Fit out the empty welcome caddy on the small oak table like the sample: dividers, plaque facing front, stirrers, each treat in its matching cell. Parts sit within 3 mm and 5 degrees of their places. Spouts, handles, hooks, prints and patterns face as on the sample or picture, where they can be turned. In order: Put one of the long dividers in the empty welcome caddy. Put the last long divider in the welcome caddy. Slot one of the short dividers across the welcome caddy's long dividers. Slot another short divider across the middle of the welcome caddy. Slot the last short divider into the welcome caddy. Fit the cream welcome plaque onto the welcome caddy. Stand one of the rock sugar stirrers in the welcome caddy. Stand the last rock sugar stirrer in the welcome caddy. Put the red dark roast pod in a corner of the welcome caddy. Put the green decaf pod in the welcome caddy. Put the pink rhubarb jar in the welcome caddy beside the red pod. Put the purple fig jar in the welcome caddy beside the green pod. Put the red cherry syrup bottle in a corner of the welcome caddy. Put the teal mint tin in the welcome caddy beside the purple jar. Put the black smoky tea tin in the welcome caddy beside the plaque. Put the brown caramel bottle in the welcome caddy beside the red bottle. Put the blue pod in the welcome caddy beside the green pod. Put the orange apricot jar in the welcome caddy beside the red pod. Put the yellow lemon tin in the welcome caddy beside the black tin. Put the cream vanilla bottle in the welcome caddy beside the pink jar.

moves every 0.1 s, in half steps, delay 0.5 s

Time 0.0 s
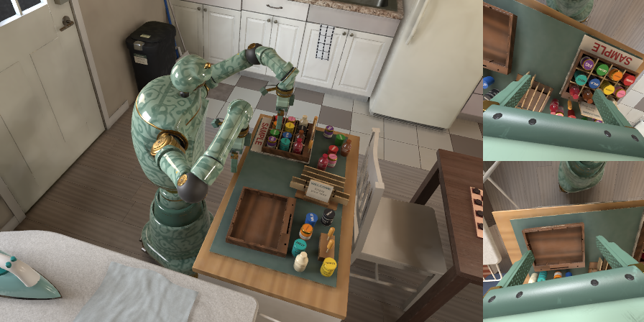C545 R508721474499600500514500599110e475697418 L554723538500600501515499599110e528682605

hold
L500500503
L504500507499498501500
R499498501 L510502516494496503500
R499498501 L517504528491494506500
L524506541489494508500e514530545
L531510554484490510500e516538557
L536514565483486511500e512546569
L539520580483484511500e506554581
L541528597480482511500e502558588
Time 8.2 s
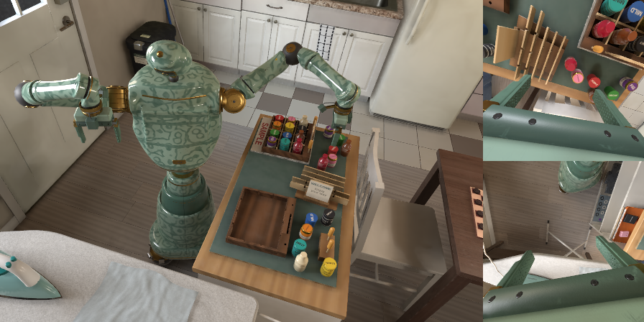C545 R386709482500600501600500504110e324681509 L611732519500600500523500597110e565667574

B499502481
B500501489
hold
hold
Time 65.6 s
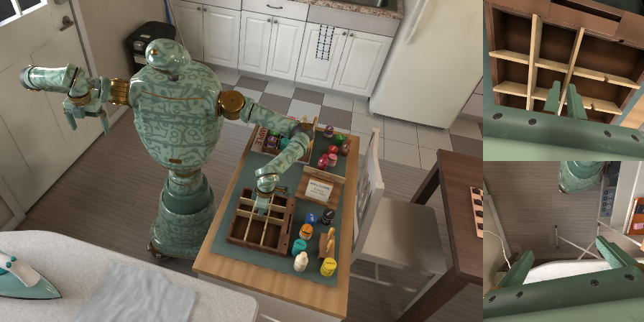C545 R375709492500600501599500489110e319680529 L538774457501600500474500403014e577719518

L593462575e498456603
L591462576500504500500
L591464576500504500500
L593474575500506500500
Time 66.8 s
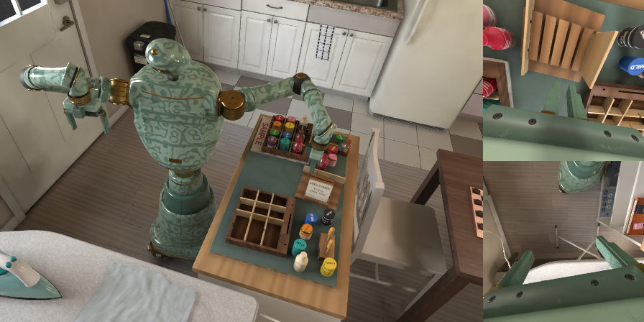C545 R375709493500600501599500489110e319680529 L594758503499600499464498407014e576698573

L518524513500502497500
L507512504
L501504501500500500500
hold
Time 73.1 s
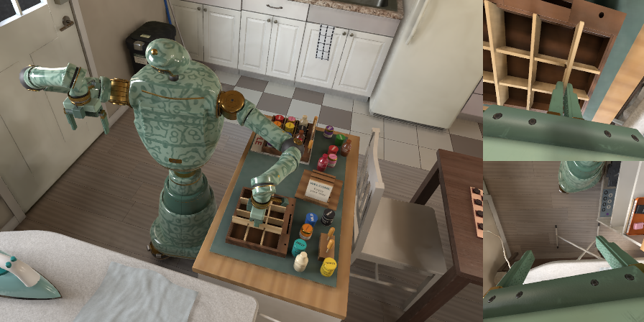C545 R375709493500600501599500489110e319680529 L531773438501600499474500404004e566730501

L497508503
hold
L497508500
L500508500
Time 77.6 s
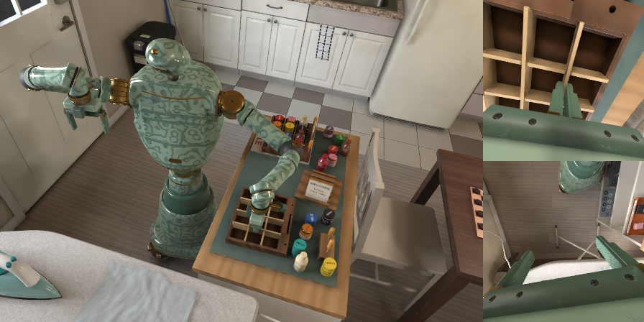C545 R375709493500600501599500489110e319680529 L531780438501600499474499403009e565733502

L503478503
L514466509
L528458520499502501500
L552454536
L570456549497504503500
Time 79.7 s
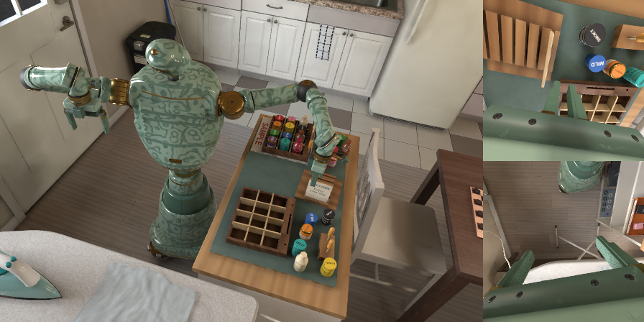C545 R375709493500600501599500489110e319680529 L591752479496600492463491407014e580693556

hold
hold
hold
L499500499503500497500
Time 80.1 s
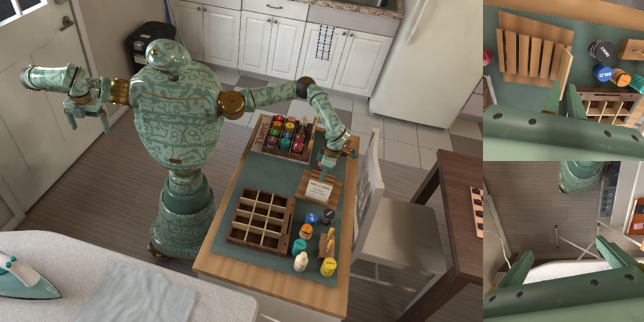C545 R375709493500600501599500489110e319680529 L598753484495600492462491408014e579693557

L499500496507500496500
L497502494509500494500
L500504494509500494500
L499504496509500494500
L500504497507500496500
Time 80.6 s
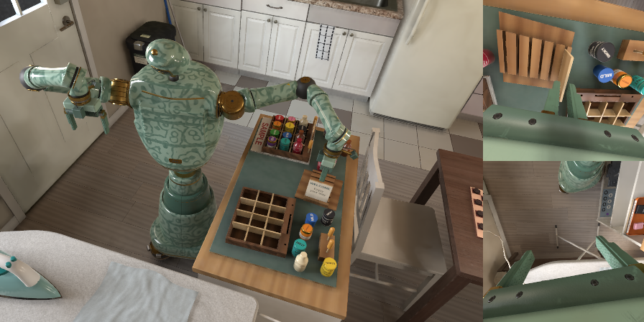C545 R375709493500600501599500489110e319680529 L598753483496600493462492408014e579693557

hold
L500500500
hold
hold
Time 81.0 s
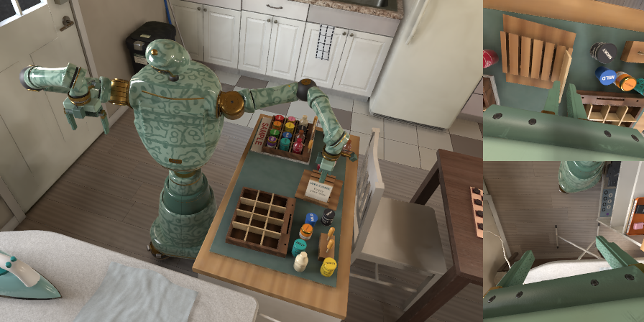C545 R375709493500600501599500489110e319680529 L597754482500600499462499408014e580693553

L500502500
L500508500
L500518500
L500524500
L501530501
L500530500
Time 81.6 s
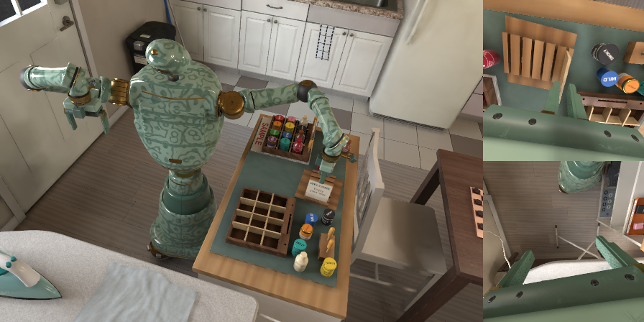C545 R375709493500600501599500489110e319680529 L597754482501600501462501408014e580694552

L500524500
L499516501
hold
hold
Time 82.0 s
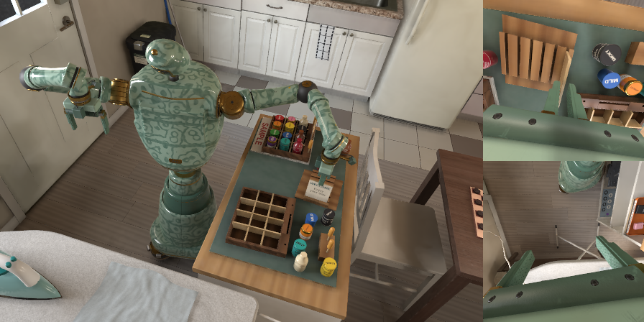C545 R375709493500600501599500489110e319680529 L597759482501600501462501408014e580695552

L501498501
L501500501500500500486
hold
hold
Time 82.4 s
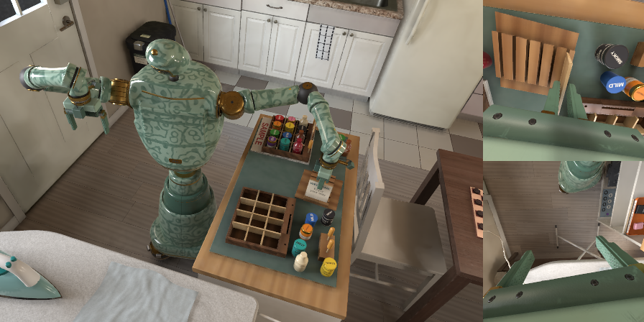C545 R375709493500600501599500489110e319680529 L597764482501600501462501408014e581696551

hold
hold
hold
L500488500
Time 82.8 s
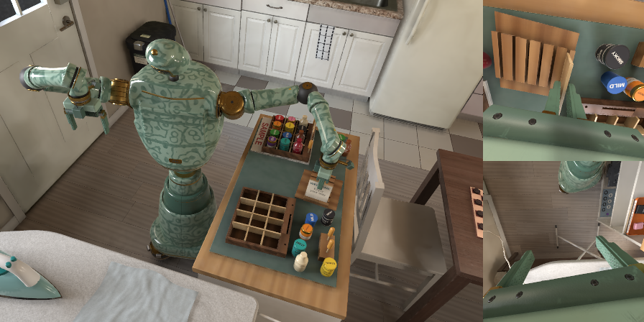C545 R375709493500600501599500489110e319680529 L598764482501600501462501408004e581696551

L500474497500502500500
L507456485501508501500
L513446468501514501500
L519440442501526501500
L521442424503536503500
L504456415503548506500
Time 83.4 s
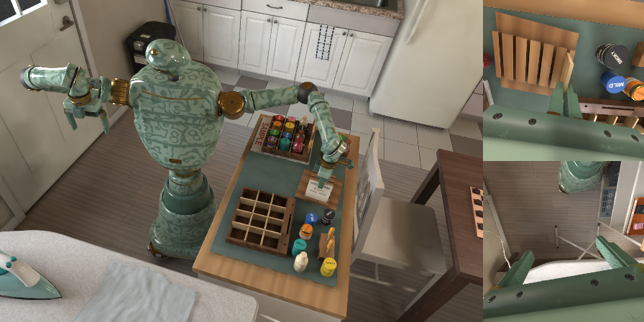C545 R375709493500600501599500489110e319680529 L598761482501600501461501408004e580695551

L480472414503560506500e479588375
L451484416503572506500e467552387
L427488417501578504500e466514405
L414496427501580507500e468498428
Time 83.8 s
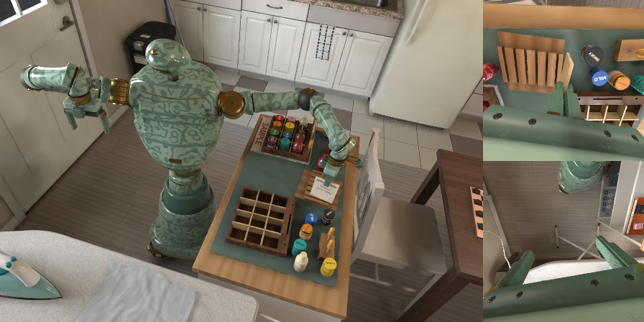C545 R375709493500600501599500489110e319680529 L601749470499600502445502416004e582702538

L410502437500582508500e472492443
L409510458498576510500e482498464
L408518478498568510500e492500483
L421530499500552508500e503502506
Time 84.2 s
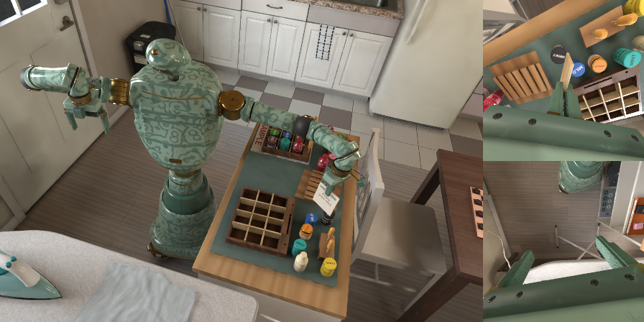C545 R376709493500600501599500489110e319680529 L593745453496600506412499453004e576715515

L438536513501536507500e508508517
L464532515500518506500e510508518
L483524511500508503500
L494512506
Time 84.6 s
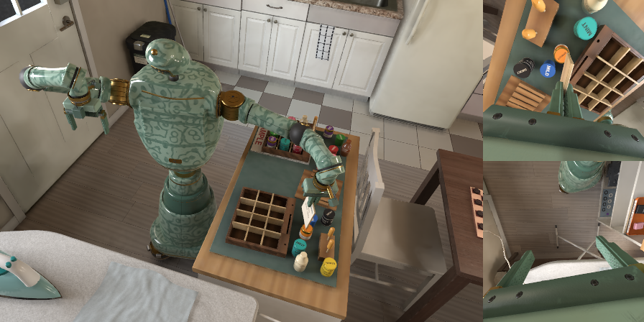C545 R375709492500600501599500489110e319680529 L573747442494599510401493508004e572714506

hold
hold
L503502500
L506506500499498499500
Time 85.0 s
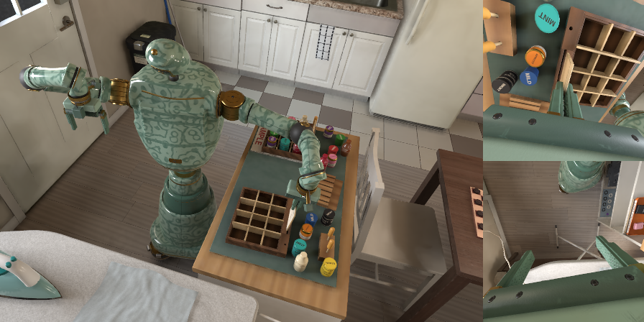C545 R375709493500600501599500489110e319680529 L564754445493599511404490525004e573715509

L506508500497498497500
L506508503
L503506503497500500500
L501504501
L503504500
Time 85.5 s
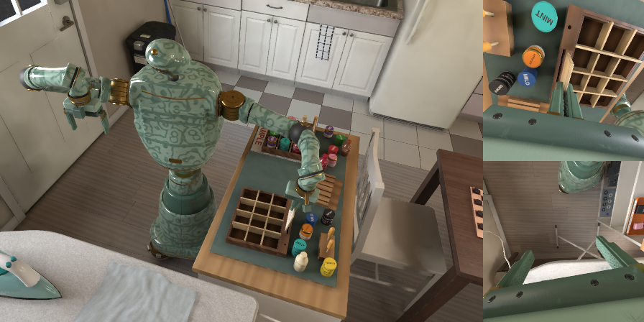C545 R375709493500600501599500489110e319680529 L564755445493599511404490525004e573716509

L504502499
L506502500
L504504499500500497500
L501504499499500496500
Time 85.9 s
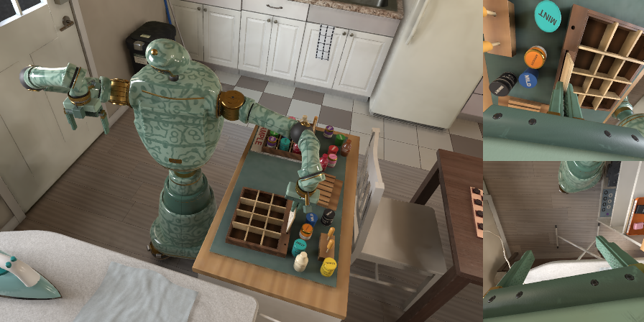C545 R375709493500600501599500489110e319680529 L565756445494599509404491525004e574716511

L496502499497498494500
L493502499496498493500
L493502499496500493500
L494504503494500494500
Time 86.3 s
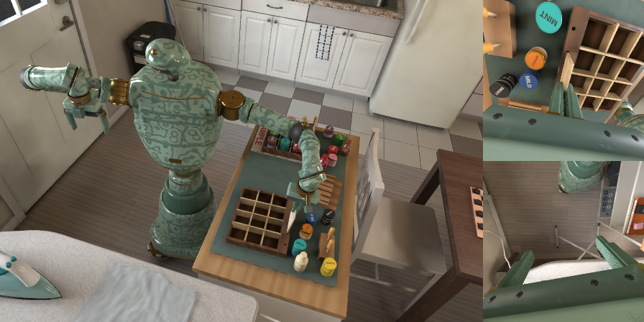C545 R375709493500600501599500489110e319680529 L566757445493599509404491525004e574716511

L496506507492500497500
L498510510490500498500
L498512510492500497500
L499516507
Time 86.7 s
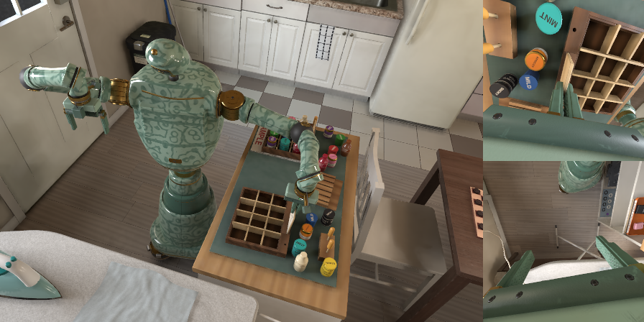C545 R375709493500600501599500489110e319680529 L565758444497600507403496525004e574717511

L500520506497500500500
L500518503
L501514501
hold
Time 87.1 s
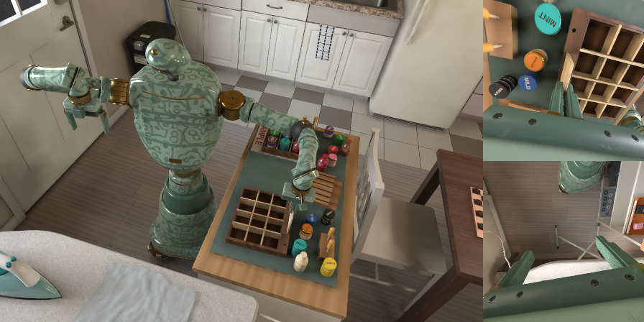C545 R375709493500600501599500489110e319680529 L564760446500600501403500525004e576716516

hold
hold
L501506501500500500510
hold
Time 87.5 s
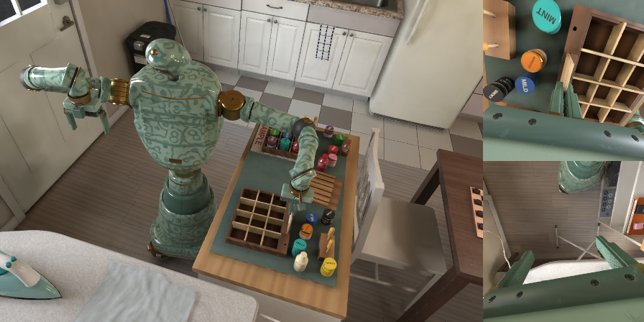C545 R375709493500600501599500489110e319680529 L564763446500600499403501525004e577717518

hold
hold
L499496501
L499486501
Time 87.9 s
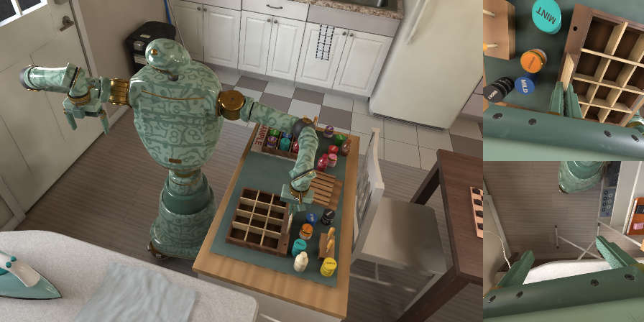C545 R375709493500600501599500489110e319680529 L564764446501600500403501525014e577717517

L500474500
L507456496500494500500
L517446492499486499516
L538450482496468499500
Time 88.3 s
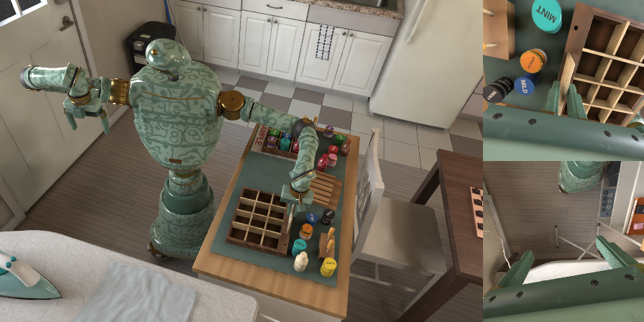C545 R375709493500600501599500489110e319680529 L564764446501600500403501525014e577717518

L560464470493448499500
L580480461490432496500
L590492454487422496500
L594500453486418497500
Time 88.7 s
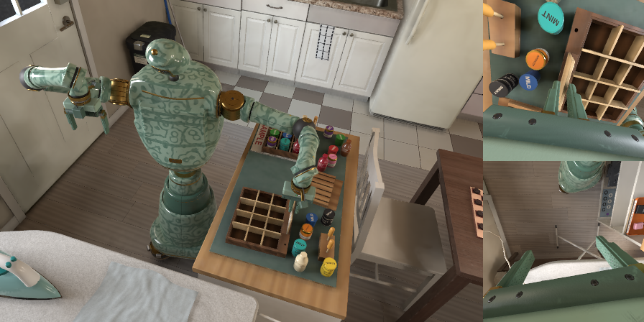C545 R375709493500600501599500489110e319680529 L566756445501600499402501520016e577715516

L588506456486422497500
L572514465487438498500
L553522474490454498500
L531522486493474499500
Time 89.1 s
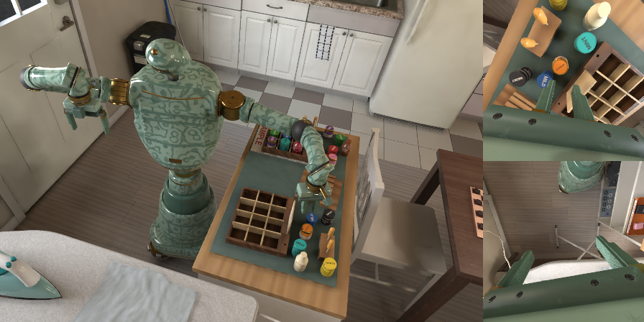C545 R375709493500600501599500489110e319680529 L582751438505600493404503474030e574715511

L513518493496488499500
L506510497
hold
L500500500
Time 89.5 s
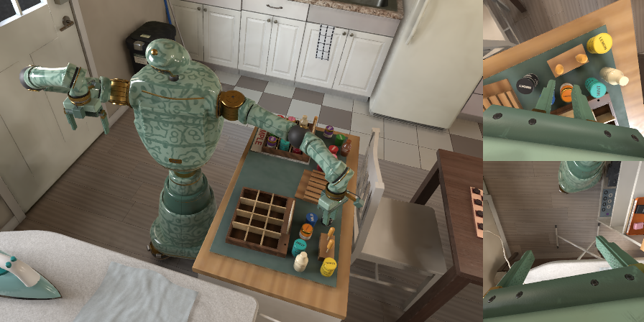C545 R375709493500600501599500489110e319680529 L597754430509599489426499433030e570715503

hold
hold
hold
hold
